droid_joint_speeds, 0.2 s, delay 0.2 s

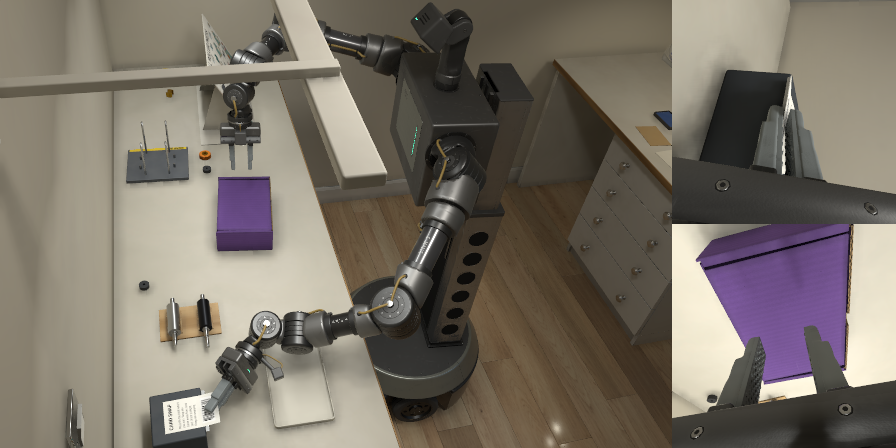R joints 103 14 -100 81 -70 19 72, 589 -56 165, 1 28 -96, -100 3 0, 36. L joints 48 52 -68 69 29 -62 -27, 680 665 79, 59 78 -22, 31 4 95, 5. Torso joints 704. Base. Camera 611 1418 1341, -15 -71 -69, -99 14 7

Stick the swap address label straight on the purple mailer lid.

[-0.01, -0.02, -0.01, -0.04, 0.00, 0.01, -0.02, 0.67, 0.05, 0.24, 0.09, 0.49, -0.06, -0.26, -0.14, 1.00, 0.001, 0.000, 0.000, 0.00]
